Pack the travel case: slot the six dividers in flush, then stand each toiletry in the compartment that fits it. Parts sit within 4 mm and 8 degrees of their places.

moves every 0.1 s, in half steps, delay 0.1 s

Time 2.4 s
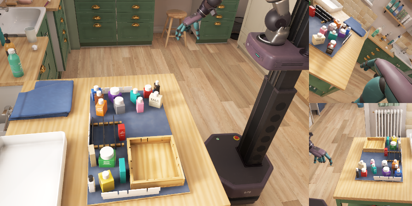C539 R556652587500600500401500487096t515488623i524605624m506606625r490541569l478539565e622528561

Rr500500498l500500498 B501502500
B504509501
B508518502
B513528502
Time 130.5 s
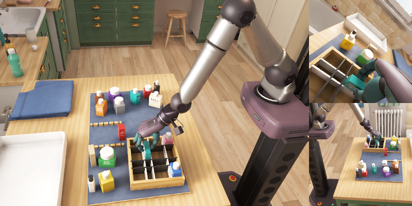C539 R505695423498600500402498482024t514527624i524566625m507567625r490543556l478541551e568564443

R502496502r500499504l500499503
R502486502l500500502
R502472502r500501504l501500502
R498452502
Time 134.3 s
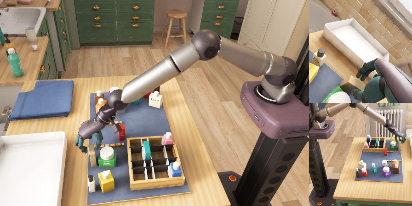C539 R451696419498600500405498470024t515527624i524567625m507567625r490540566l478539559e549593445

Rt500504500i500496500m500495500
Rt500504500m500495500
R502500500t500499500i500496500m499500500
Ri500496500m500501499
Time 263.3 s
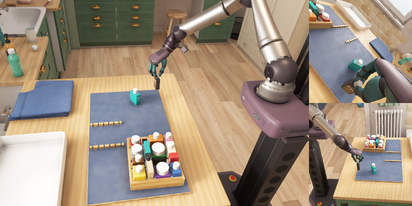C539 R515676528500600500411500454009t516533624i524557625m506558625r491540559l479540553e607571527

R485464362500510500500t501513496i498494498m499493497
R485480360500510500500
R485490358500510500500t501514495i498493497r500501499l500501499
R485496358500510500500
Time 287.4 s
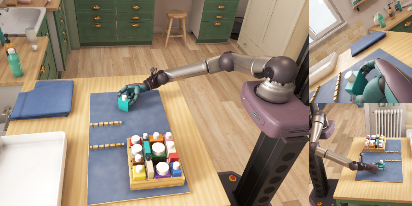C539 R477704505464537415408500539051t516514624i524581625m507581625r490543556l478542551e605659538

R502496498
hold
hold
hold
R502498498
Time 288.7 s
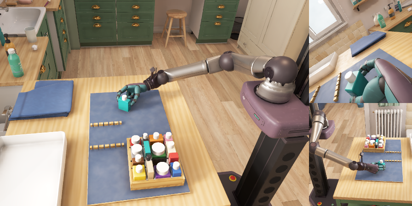C539 R477704505464538415408500539064t516508624i524587626m507587625r490542557l478541552e605658538

Rr500499506l500500504
Rl500500502
Rr500499504l500500502
Rr500500502
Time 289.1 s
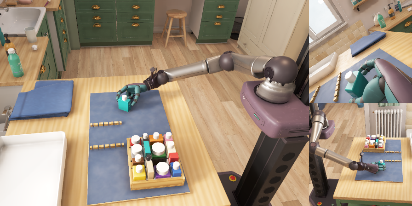C539 R477704505464538415408500539069t515504624i524589625m506589625r490540564l478540557e605658538

Rr500500502
Rr500500502l500500502
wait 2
R502490498l501499501
R502476498
R502454498
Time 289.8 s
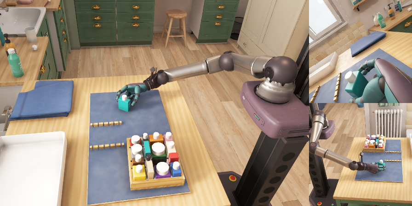C539 R477704505464538415408500539069t515504624i524589625m506589625r490540566l478540559e605658538

R502432498
R502420498504498499500
R501420496509496496500
R501436496518492493500
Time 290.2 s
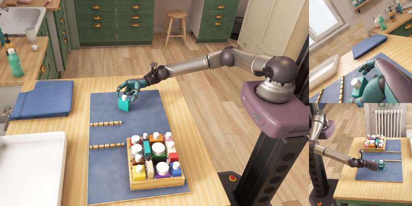C539 R477695505464538415408500539069t515504624i524589625m506589625r490540566l479539560e605651541

R499454496526488491500t500506500i500494500m500494500
R497472493535484489500t500512500i500488500m500488500
R498482491542480486500t500512500i500488500m500488500
R498486491544478486500t500511500i500488500m500488500
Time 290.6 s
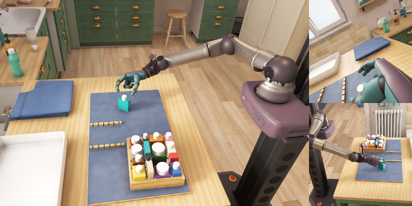C539 R477688505470550418406500534059t515509624i524583626m506583625r490540566l479539560e602636544

R498490491545478487500t500510500i500494500m500495500
R497490493545480489500t500504500i500494500m500495500
R497492493547480489500t500503500m500497500
R498492491549480491500t500500499m500499500
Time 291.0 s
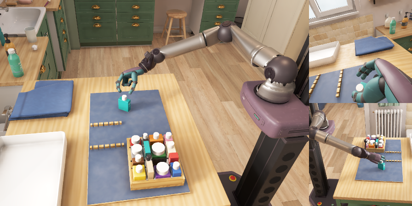C539 R476687504484570430403500523036t515522625i524572626m506573625r490540566l479539560e594620541

R498492489548478493500t500507499i499496499m500496499r500500499l500500499
R498492489548478495500t500502500i499498500m500498500r499500500
R498492489548478495500t500507499i499496499m500496499r500500498l500501498
R498494489547480497500t500498500i500502500m500501500r500500501l500500501
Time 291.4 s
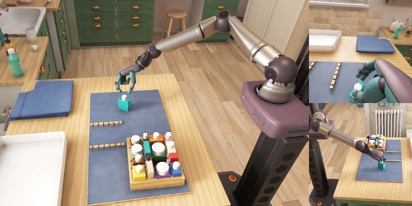C539 R476687503494586449401500511028t515525624i523568625m506569625r490540566l479539559e587606536

R500494488547480497500r500500501l500500501
R500494488547478499500t500497501e464434446
R500494488547478501500e465436442
R500496488545480501500e467442442
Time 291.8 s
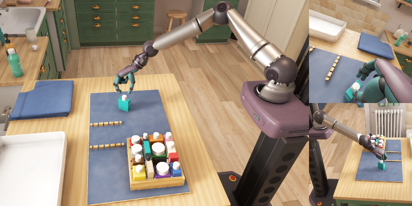C539 R476687503500597475400500498030t515524624i523570625m506570625r490540566l478539560e579592525

R502500488540484502500
R502506492532488502500
R503510495522490502500
R503508496
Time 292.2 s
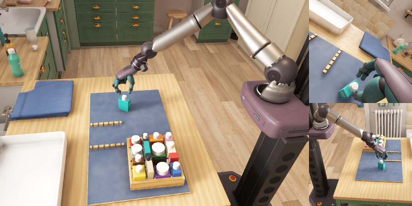C539 R476687502501600496401500489030t515524624i523570625m506570625r490540566l478539560e575585518

R502506498
hold
hold
hold
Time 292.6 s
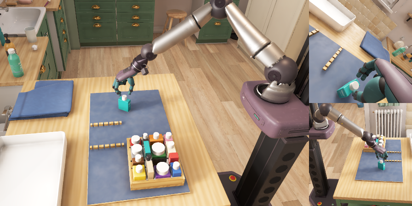C539 R476689502500600500401500487030t515524624i523570625m506570625r490540566l478539560e574585517

hold
hold
R502498500
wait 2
R504506501502502500500
R504512501
R502522498502502502500
R502528498
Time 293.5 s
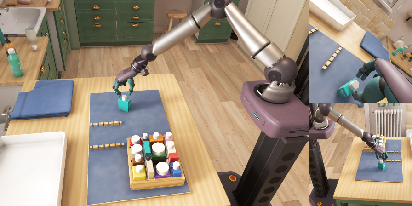C539 R476690502500600500401500488030t515524624i523570625m506570625r490540566l478539560e573585516

R502526498
R502520498500500500500t500507500i500495500m500495500
Rt500512500i500489500m500489500
R502506498i500489500m500489500
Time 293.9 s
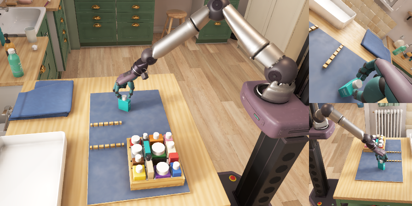C539 R476694502500600500401500488021t515529625i524565625m506565625r490540566l478539560e572587516

R502502500t500505500i500496500m500496500
Rt500505498m500499499
Rt501512496i499497499m500497498r500501498l501500498
Rt502519493i499493497m500493496r500500497
Rt502519493i499491497m500492496l501500497
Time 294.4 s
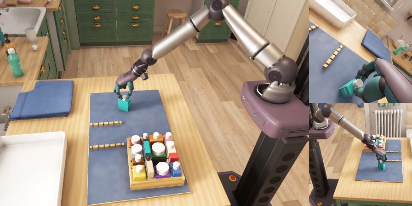C539 R476694502500600500401500488015t515532624i524563626m506563625r490540565l479539558e571587516

Rt501519494i499490497m500491497r500500497l501500497
R502498498r500500497
R502492498r500500497l501500498
R502482498i498491497r500500497l500500498
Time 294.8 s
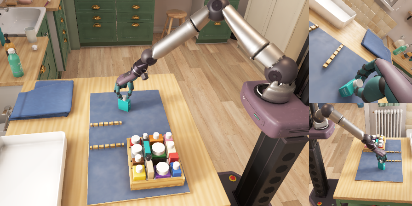C539 R476694502500600500401500488014t515532624i525562625m506563625r490540561l479539555e571587516

R503464496
R505444493t502518494r500501497l500500498
R513424478500496500500
R520408461500494500500r500501498l500501498
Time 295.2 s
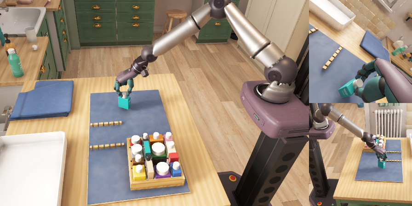C539 R476689502500600500401500488015t515533624i524562625m506563625r490540559l479539553e573584515

R531398439500490500500
R541396418500486500500
R550408402500482500500r500501499l500501499
R554424392500480500500
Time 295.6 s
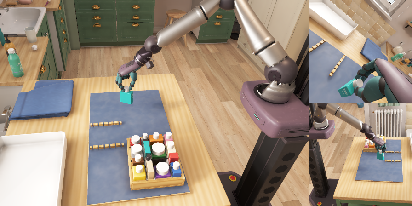C539 R481672490499600500402499482015t515533624i524562625m506563625r490541557l478540552e581570511

R555446387500480498500
R556464383500480498500m499491496r499501499l500501499
R558480383500480498500
R558490383498480500500e509470463
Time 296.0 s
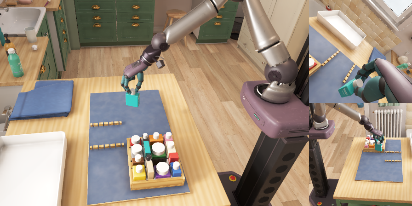C539 R489665475500600501404500472014t515533624i524562625m506563625r490542556l478541551e584563505

R558496385498478500500
R558498385498478500500
R558498385500478500500
R558498385500480500500
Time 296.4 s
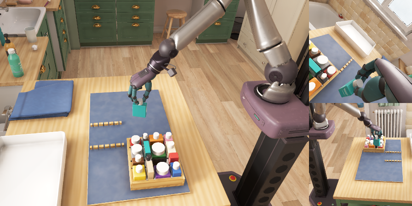C539 R498665456500600500408500461014t515533624i524562625m505562625r490542556l478542551e585558499

R560500385500480500500
R560500385500480500500
R558498385500480500500
R558498385500480500500
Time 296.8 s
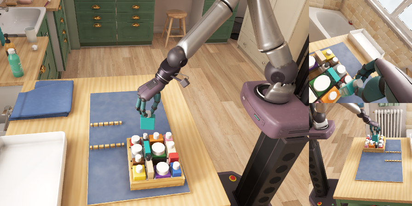C539 R508665436500600500413500450014t515533624i524562625m505562625r490542556l478542551e585553486

R555500389498480500500
R554504392498480500500
R547514407498482500500
R540528424500486500500
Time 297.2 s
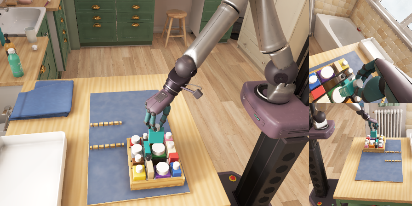C539 R516665418500600500419500441014t515533624i524562625m505562625r490542556l478542551e584550476

R529546449
R518560469500494500500
R509564485
R505562497
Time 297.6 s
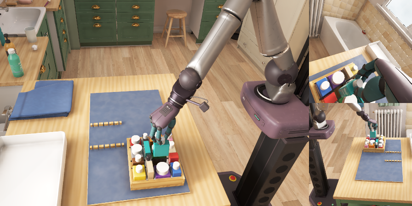C539 R519674412500600500422500438014t515533624i524562625m505562625r490542556l478542551e580552465

R504548501
R504534501
hold
R502508502
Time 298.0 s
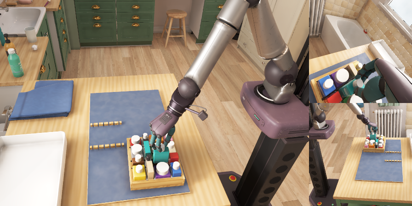C539 R519680411500600500422500437014t515533624i524562625m505562625r490542556l478542551e577554460

hold
R502500502
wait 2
Rt503518494i498490497r500501500
hold
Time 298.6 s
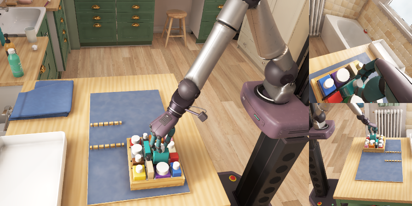C539 R519681411500600500422500437014t515533624i524562625m505562625r490542556l478542551e576554459

R502498502
R501498504
hold
hold
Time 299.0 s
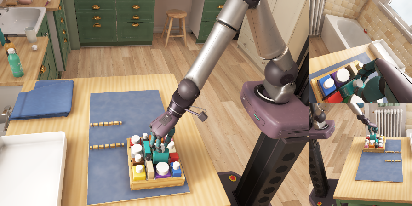C539 R519681411500600500422500437014t516532624i524562625m505562625r490543556l478542550e576554459

hold
hold
R502502502500496500500
R501506504498492502500
R501508504
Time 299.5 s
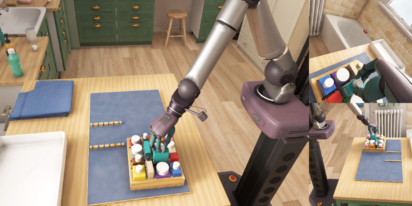C539 R519681412500600500423500437014t516532624i524562625m505562625r490543556l478542550e575555461

R501510504
R502512502
R502514500
R502514502
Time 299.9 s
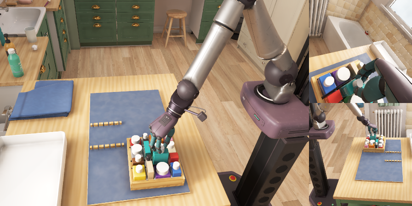C539 R519683412499600499424499435014t516532624i524562625m505562625r490543556l478542550e574557461

R502514502
R502514502
R502514500
R502514500t501518494i498489496m501492497e491508482
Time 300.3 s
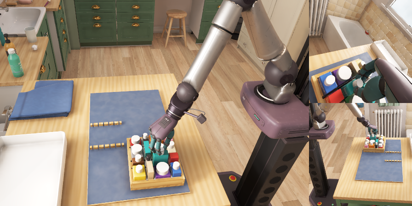C539 R519686412499600499424499435014t516532624i524562625m505562625r490543556l478542550e572558459

R502514502e493508482
R502514502e493508482
R502514502e493508486
R504514503
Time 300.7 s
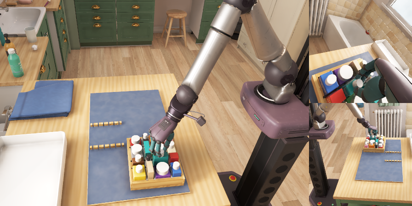C539 R519688412499600499424499435015t516532624i524562625m507562625r490543556l478542550e571559457

R504514501
R502514502
R502514502
R502512502
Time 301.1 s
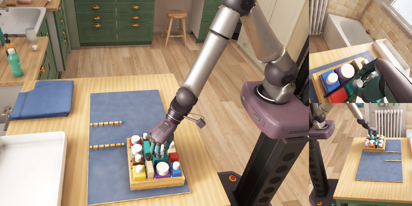C539 R519691412499600499424499435015t516532624i524562625m507562625r490543556l478542550e570560455

R502508500
R502504500
Rt501512497i499493498m499494498
Rt500503499i500498499m500499499
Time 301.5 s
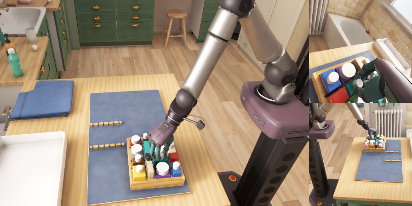C539 R519692412499600499424499435015t516532624i524562625m507562625r490543556l478542550e569561454

Rt500499500i500502500m500502500
Rt500497500i500504500m501504500
Rt500494500i500506500m500506500r500500501l500500501
R502498502t500494500i499506500m500506500r500497503l500498504
Rt500496500i499503500m499502500r500498506l501497504
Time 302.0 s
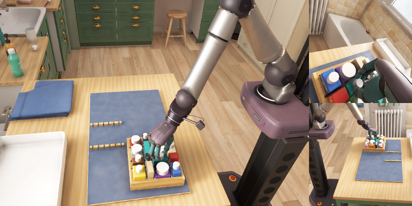C539 R519693412499600499424499435022t515529625i524566625m507566625r490543556l478542551e569561454

Rr500500505l501499504
Ri500499500r500500503l501500502
R502496502r500500502l500500502
R502488502r500500502
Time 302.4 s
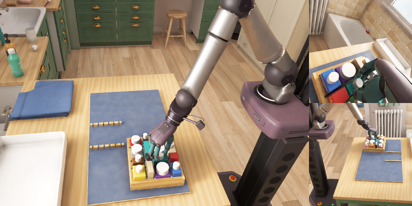C539 R519692412499600499424499435028t515525625i523569625m506568625r490541562l478540556e569561454

R502476502t500501500r500500502l500500502
R502454500r500500502
R502434498t500492500i500508500m500508500r500500502l501500502
R504412489t500480500i500520500m500520500
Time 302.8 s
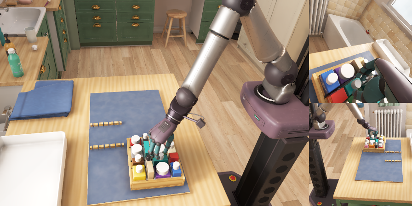C539 R519688412499600499424499435028t515525625i524568625m506569625r490541564l478540558e572558458

R505398473t500469500i500531500m500529501r500499501
R507396446t500470498i500530499m500530500r500499501l500500501
R507406422
R510426396500500498500
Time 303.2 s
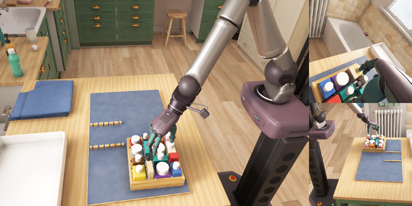C539 R520675408499600499424499435086t515497625i524599626m506597626r490540566l479539559e579553463

R513446382
R513468382
R512482398
R509492424500500500500
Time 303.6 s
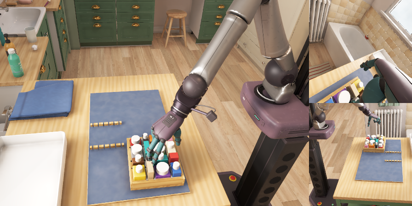C539 R521665389500600499424500435096t515488623i524606624m506606625r490540566l478539559e583550452

R506496450
R503498474
hold
R502498498
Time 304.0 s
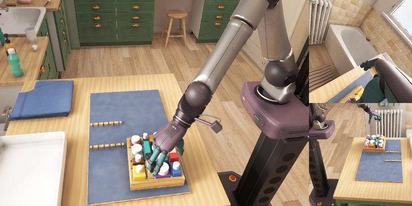C539 R522665380500600500424500435096t515488623i524606624m506606625r490540566l478539559e584551447

hold
hold
hold
hold
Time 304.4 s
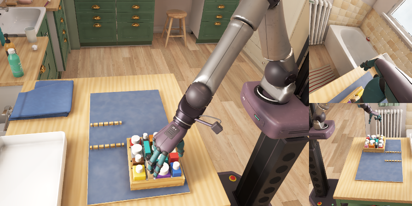C539 R522665380500600499424500435096t515488623i524606624m506606625r490540566l478539559e584551447

hold
hold
hold
hold
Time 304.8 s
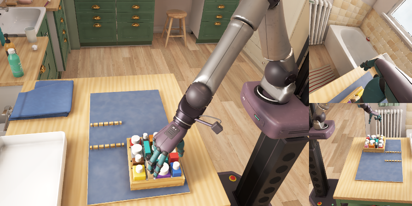C539 R522665380500600499424500435096t515488623i524606624m506606625r490540566l478539559e584551447

done
